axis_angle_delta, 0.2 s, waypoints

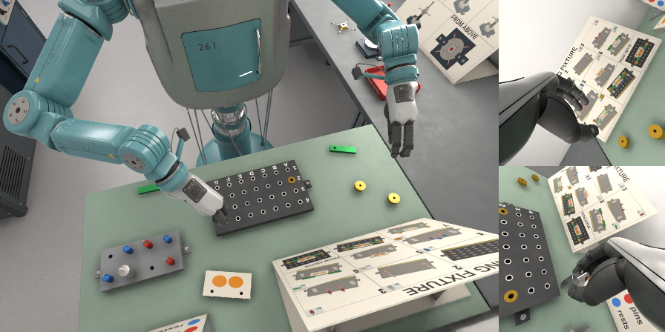R 513 -126 125, 0 0 -100, 76 64 0, 18, tips 15 29 124, 24 63 125, 6 60 124. L 493 317 185, 42 8 -90, -86 36 -37, 38, tips 15 -20 124, 24 -73 125, 6 -73 125. Base. Camera 759 -77 719, -50 9 -86, 25 97 -4

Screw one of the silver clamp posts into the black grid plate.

right position: -1.8 5.1 0.0; rotation: 0.79 0.39 0.47 0.1; gripper: 0.3; thumb: 0.2 1.4 -0.4; index: -0.2 -1.0 -0.3; middle: 0.0 -0.4 -0.2
left gripper: 3.8; thumb: 0.0 0.0 0.0; index: 0.0 0.0 0.0; middle: 0.0 0.0 0.0
base: 0.0 0.0 0.0
